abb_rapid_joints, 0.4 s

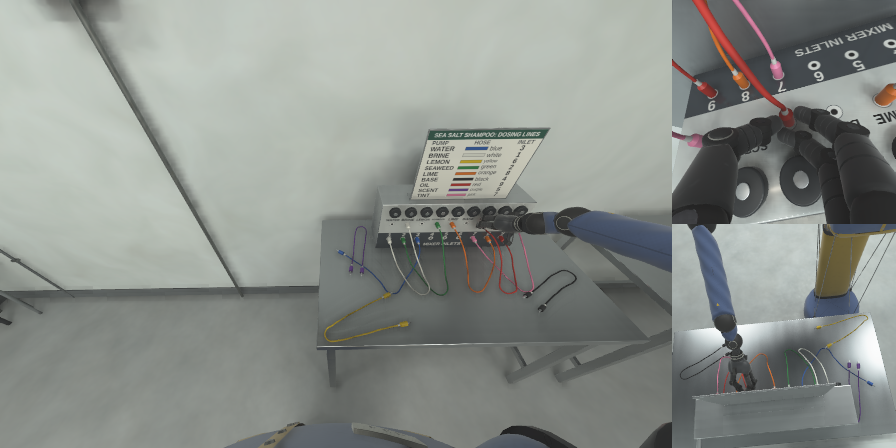R joints 69 76 -93 88 -21 -11 23, 872 -707 1039, 71 1 -70, 22 95 23, 2, tips 0 -13 175, 15 22 179, -15 2 173. Torso joints 925. Base. Camera 139 -13 1746, 73 -1 -68, -1 -100 -1
MoveAbsJ [68.9,76.2,-92.5,88.2,-21.2,-10.8,23.0], vmax, fine, tool0;
g_MoveTo 2.5;
Set_thumb [0.0,-13.3,175.1];
Set_index [15.2,21.6,179.5];
Set_middle [-15.2,1.7,173.1];
Set_torso [924.9];
Set_base [0.0,0.0,0.0];

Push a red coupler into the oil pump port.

MoveAbsJ [66.0,77.6,-92.9,90.9,-13.3,-13.9,23.0], vmax, fine, tool0;
g_MoveTo 22.9;
Set_thumb [0.0,-24.6,176.2];
Set_index [15.2,22.7,178.5];
Set_middle [-15.2,20.1,177.8];
Set_base [-0.1,0.0,0.0];
